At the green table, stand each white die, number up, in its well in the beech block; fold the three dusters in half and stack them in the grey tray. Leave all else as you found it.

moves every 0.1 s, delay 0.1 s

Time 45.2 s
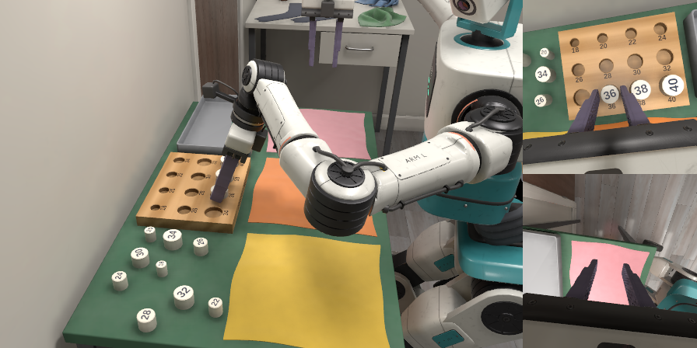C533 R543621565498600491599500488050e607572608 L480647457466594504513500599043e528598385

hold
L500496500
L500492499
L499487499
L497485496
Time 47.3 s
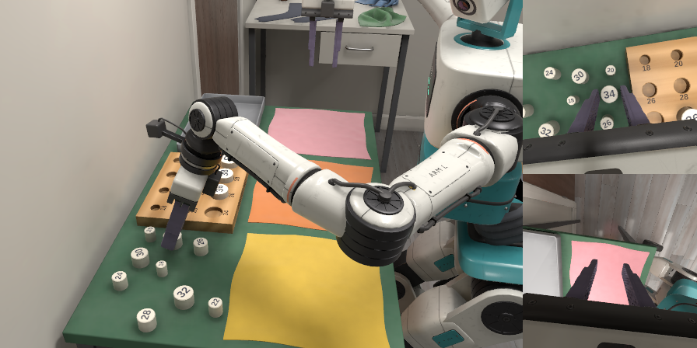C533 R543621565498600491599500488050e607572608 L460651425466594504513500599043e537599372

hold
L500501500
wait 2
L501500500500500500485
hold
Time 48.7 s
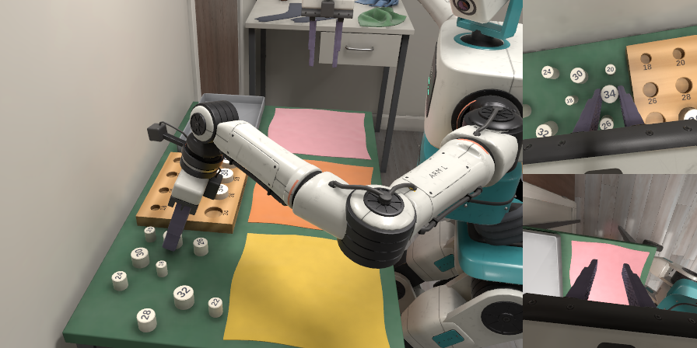C533 R543621565499600491599500488050e607572608 L460652425466594504513500599033e538599372

L499486500
L500483501
L502481502
L504482504
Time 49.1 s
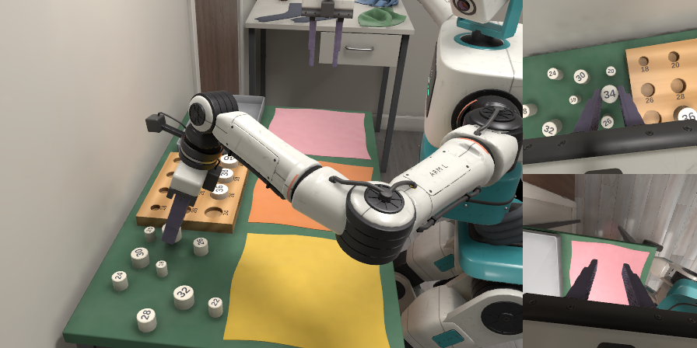C533 R543621565499600491599500488050e607572608 L460646425466594504513500599033e537597372

L510486509
L515491515
L519495519
L522498521
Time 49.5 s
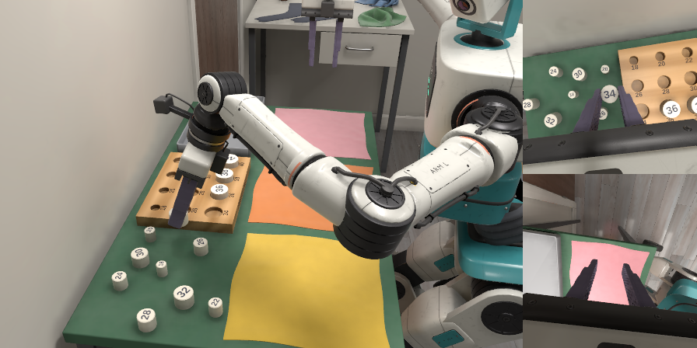C533 R543621565499600491599500488050e607572608 L465640430466594504513500599033e536596373

L523500521
L522501520
L518503517
L514506513
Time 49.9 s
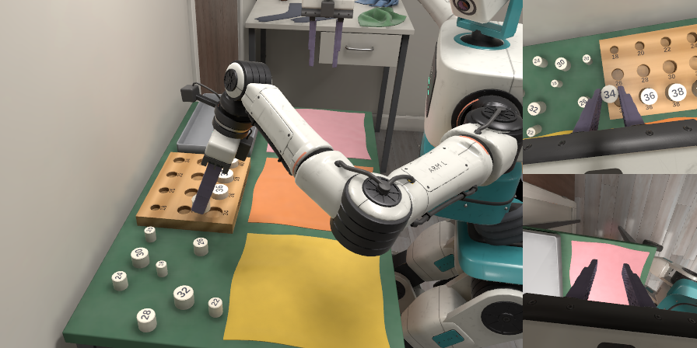C533 R543621565499600491599500488050e607572608 L475640439465594504512500599033e535596374

L508509508
L503510503
L500509501
L500507500
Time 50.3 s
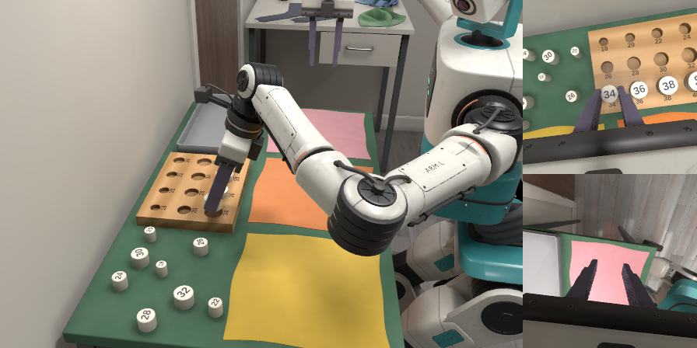C533 R543621565499600491599500488050e607572608 L478644442466594504513500599033e535598374

L500504499
hold
hold
hold
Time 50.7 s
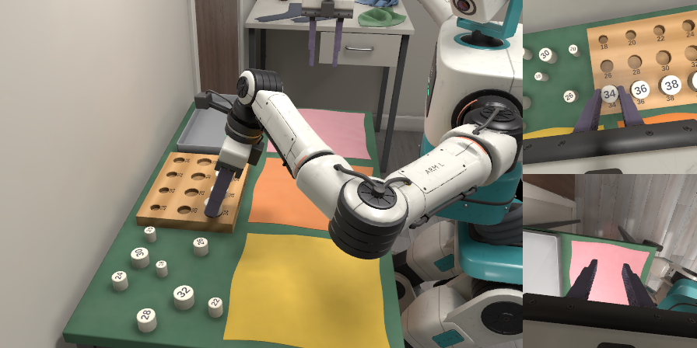C533 R543621565498600491599500488050e607572608 L478646442466594504513500599033e535598374

hold
L500501501
L500502501
L500503500
L500503500
L500503500
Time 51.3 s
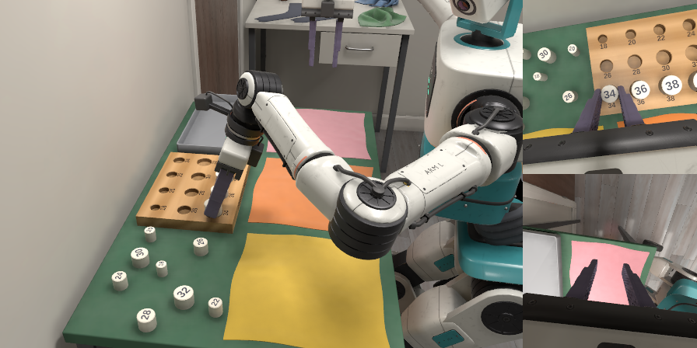C533 R543621565498600491599500488050e607572608 L478647442466594504513500599033e535598374

hold
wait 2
L500500500500500500515
L500500500500500500508
hold
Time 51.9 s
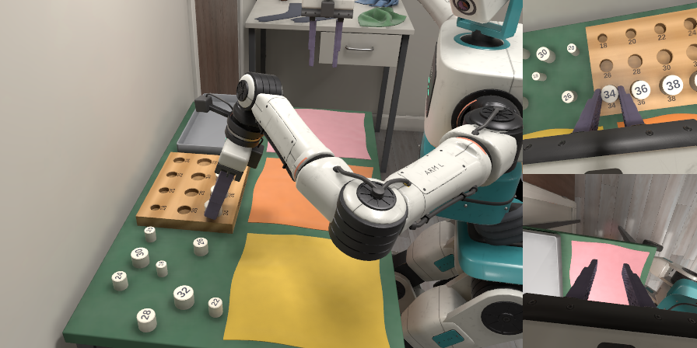C533 R543621565498600491599500488050e607572608 L478647442466594504513500599036e535598374

hold
hold
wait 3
L500496500
L500492500
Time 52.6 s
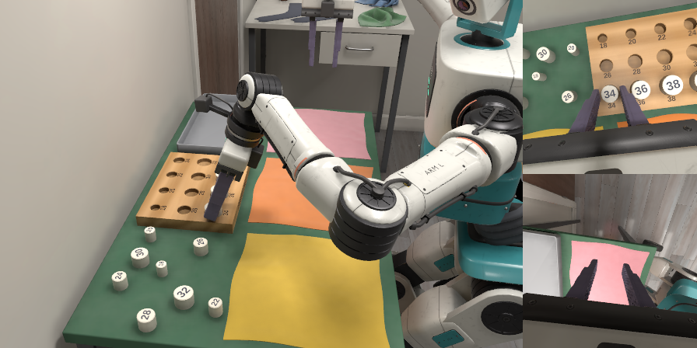C533 R543621565498600491599500488050e607572608 L478647442466594504513500599041e535598374

L500488500
L499486497e501492499
L498487489
L497490480
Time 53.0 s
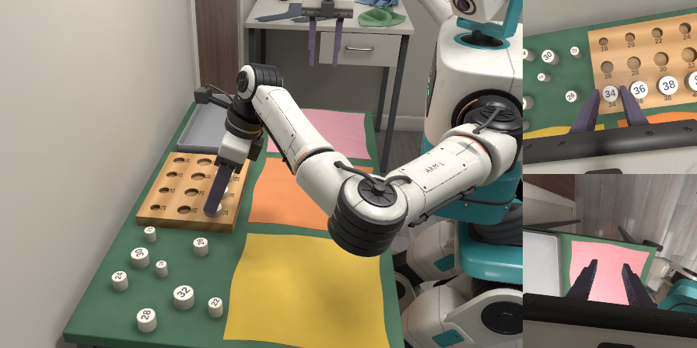C533 R543620565498600491599500488050e607571609 L478642441466594504513500599041e536596373

L496495470
L494498462
L493500456
L493500453
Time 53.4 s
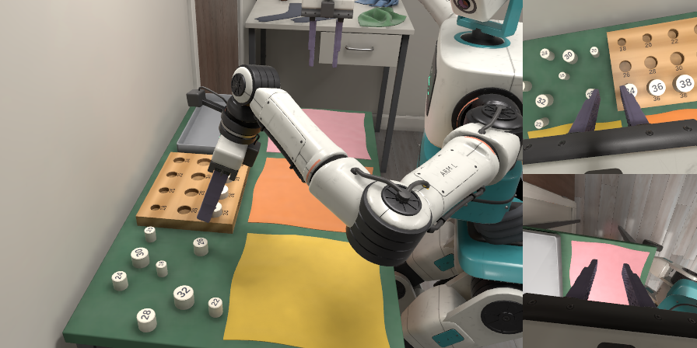C533 R543621565499600491599500488050e607571609 L475640427466594504513500599041e544596365

L492500451
L492500451
L493501454
L494501458
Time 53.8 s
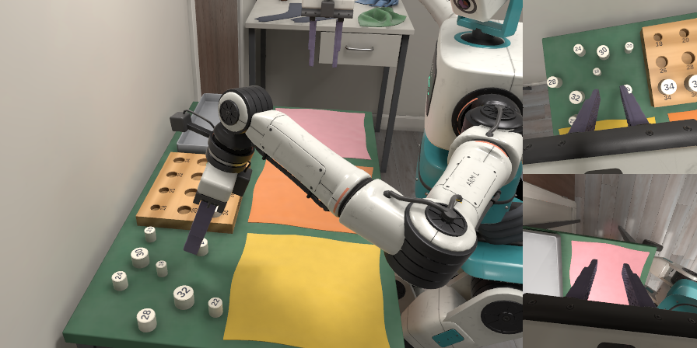C533 R543621565498600491599500488050e607571609 L472640405466594505513500599041e554597358

L495504464
L496507472
L497511482
L498513491
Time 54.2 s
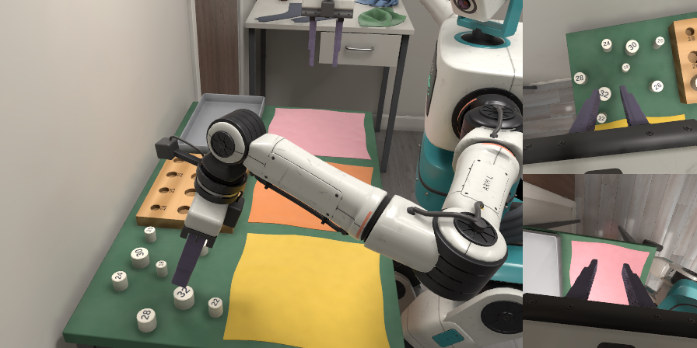C533 R543621565498600491599500488050e607571609 L470642391466594504513500599041e559597355

L499514497
L500515499
L500514500
L500512501
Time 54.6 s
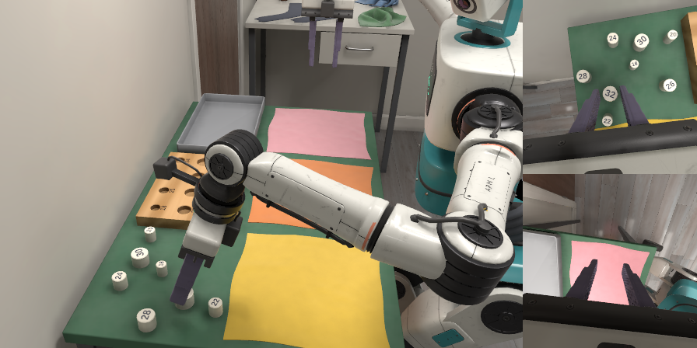C533 R543621565498600491599500488050e607571609 L470648389466594504513500599041e560598355

L501510501
L500506500
hold
hold
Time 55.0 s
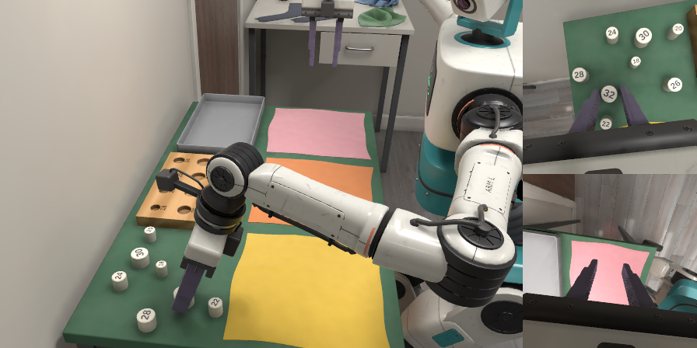C533 R543621565498600491599500488050e607571609 L470652390466594504513500599041e560598355

L500500500
hold
L500500500500500500485
hold
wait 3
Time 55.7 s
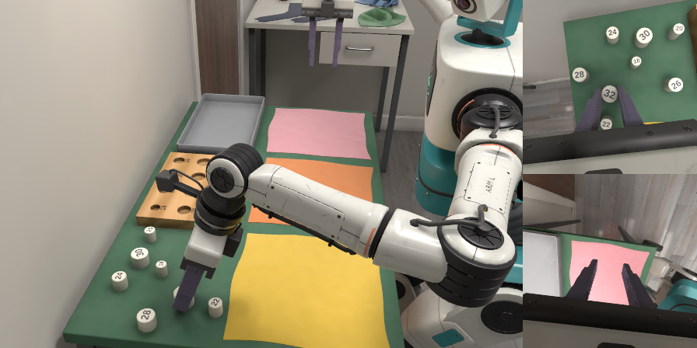C533 R543621565499600491599500488050e607571609 L470652390466594504513500599031e560598355

hold
L500496500
L500492500
L500487500
L500483501
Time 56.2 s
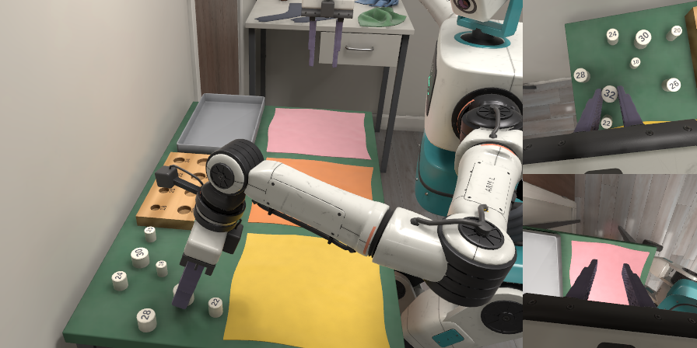C533 R543621565499600491599500488050e607571609 L470649390466594504513500599031e560598355

L500481502
L500482504
L500486509
L500490516
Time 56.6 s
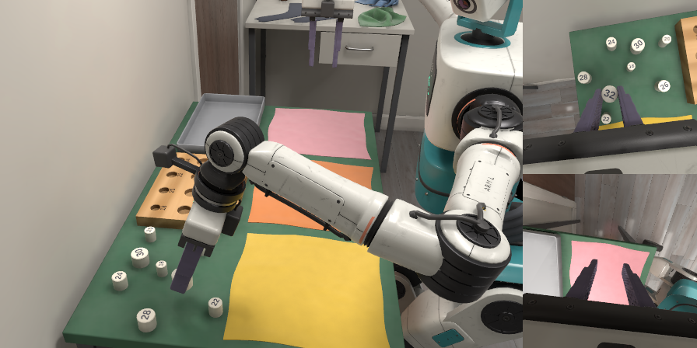C533 R543621565498600491599500488050e607571609 L470641392466594504513500599031e558597356

L500495523
L499499527
Re500501500 L499500532e485497509
L500500537
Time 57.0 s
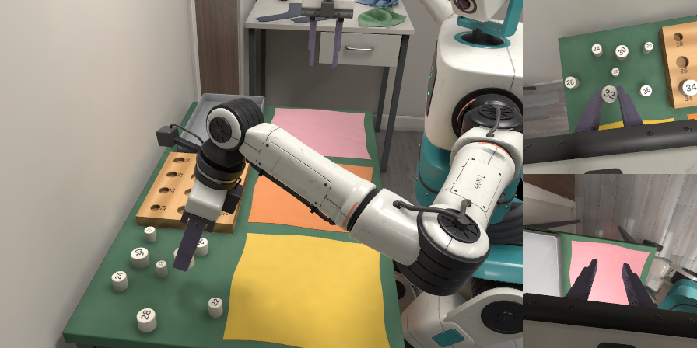C533 R543621565498600491599500488050e607571609 L470640404466594504513500599031e552597359

L500499541
L500501544
L499501547
L500500549
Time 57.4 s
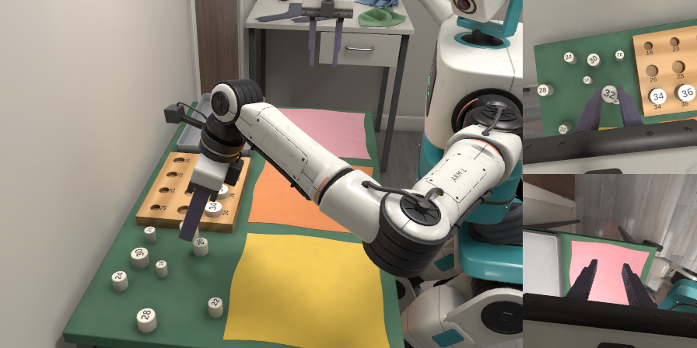C533 R543621565499600491599500488050e607571609 L469640423466594504512500599031e542596367

L500500550
L500500551
L500500551e476495532
L499500551
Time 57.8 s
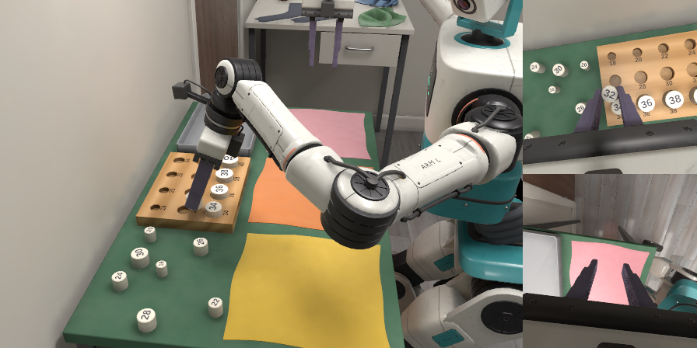C533 R543621565499600491599500488050e607571609 L469640445466594504512501599031e530595381

L499500549
L500500548
L500500545
L500500543
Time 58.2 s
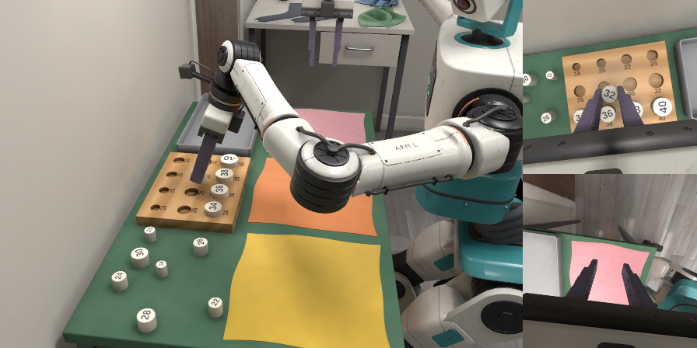C533 R543621565499600491599500488050e607571609 L469640466466594504512501599031e522594397

L499500539
L500500535
L500500530
L500500526
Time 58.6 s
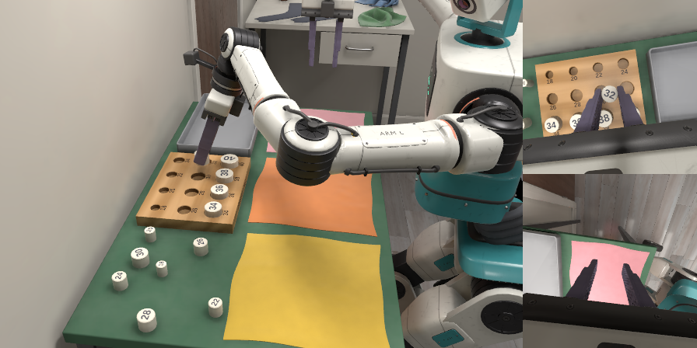C533 R543621565499600491599500488050e607571609 L469640482466594504512501599031e518593411

L500502519
L500505513
L499509507
L500511503
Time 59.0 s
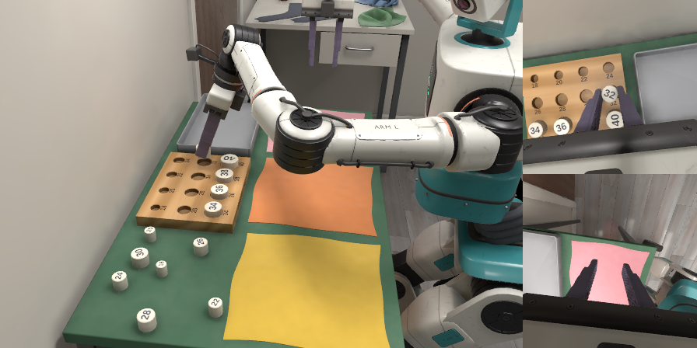C533 R543621565498600491599500488050e607571609 L469642488466594504513500599031e517594417

L500509500
L500506499
L500503500
hold
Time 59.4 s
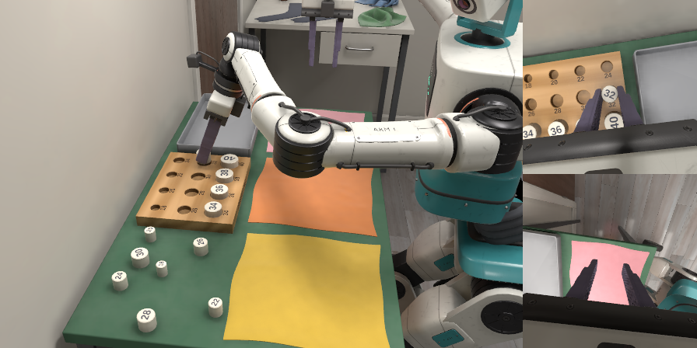C533 R543621565498600491599500488050e607571609 L469645488466594504513500599031e517596416

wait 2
L500500500
L500501500
L500503500
L500504500
L500504500
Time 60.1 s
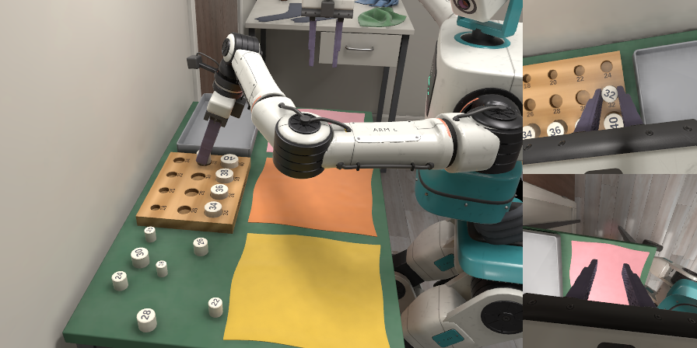C533 R543621565499600491599500488050e607571609 L469646489466594504513500599031e517596416

hold
L501502500
hold
L500500499
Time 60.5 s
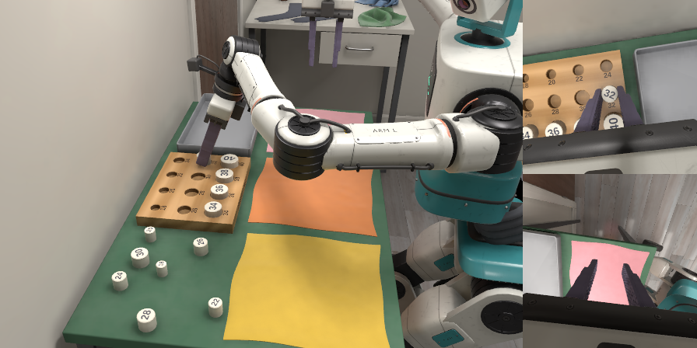C533 R543621565498600491599500488050e607571609 L469647489466594504513500599031e517597416

hold
hold
L500500500500500500515
L500500500500500500508
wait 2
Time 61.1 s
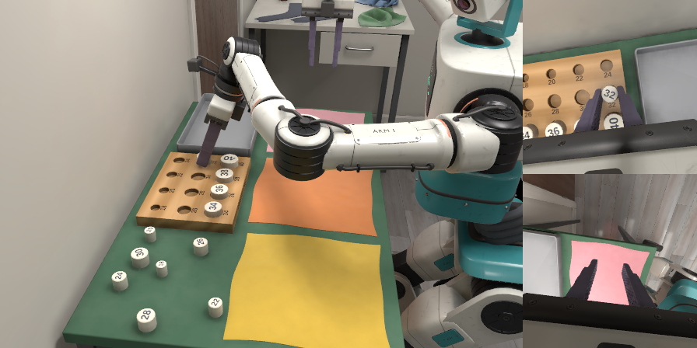C533 R543621565498600491599500488050e607571609 L469647488466594504513500599031e517597416

hold
hold
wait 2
L500496500
L500492500
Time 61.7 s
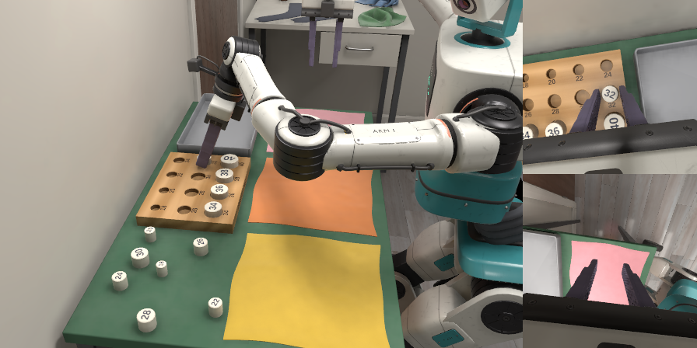C533 R543621565499600491599500488050e607571609 L469647488466594504513500599039e517596416

L500488500
L499486498
L497486492
L496490485
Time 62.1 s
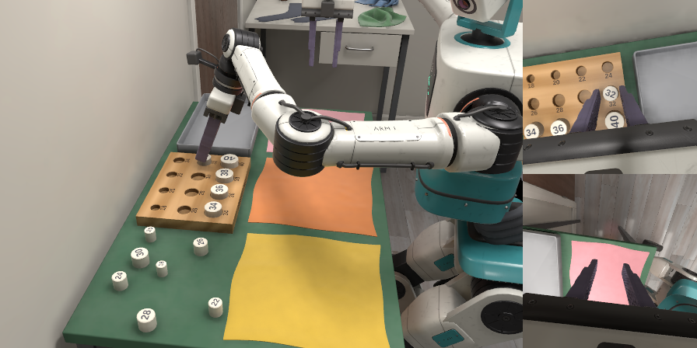C533 R543621565499600491599500488050e607571609 L469642488466594504513500599039e517594415

L494495477
L491499471
L489500464
L489500459
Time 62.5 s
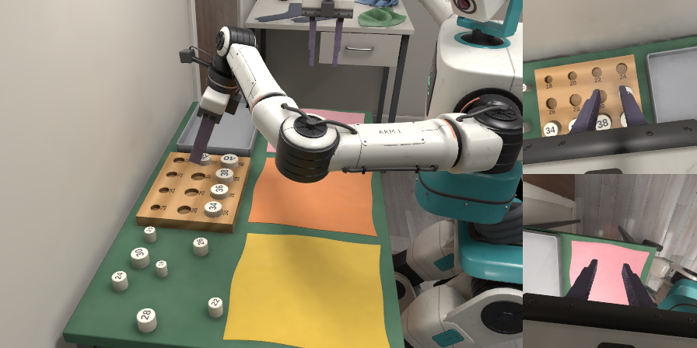C533 R543621565498600491599500488050e607571609 L465640477466594504513500599039e519594405

L487500455
L486501453
L486500451
L486499450e513498472
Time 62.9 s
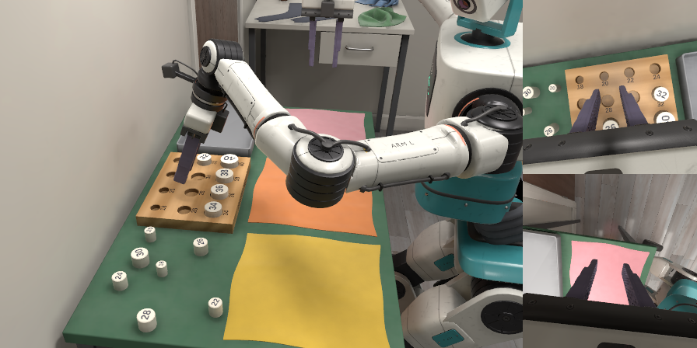C533 R543621565498600491599500488050e607571609 L460640457466594504513500599039e524595391

L486500450e515498472
L486500451
L486500452
L487500456
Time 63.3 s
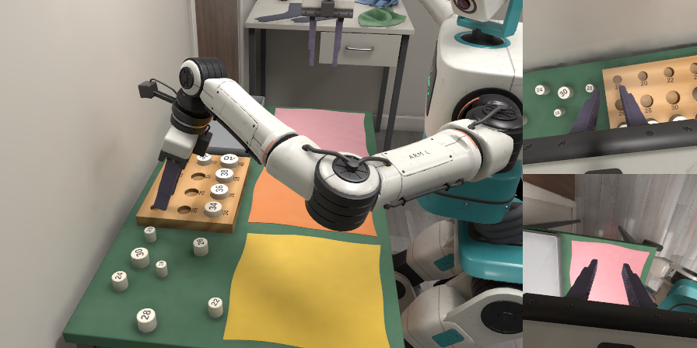C533 R543620565498600491599500488050e607571609 L454640434466594504513500599039e530595381

L489500461
L490501466
L492504472
L494508478
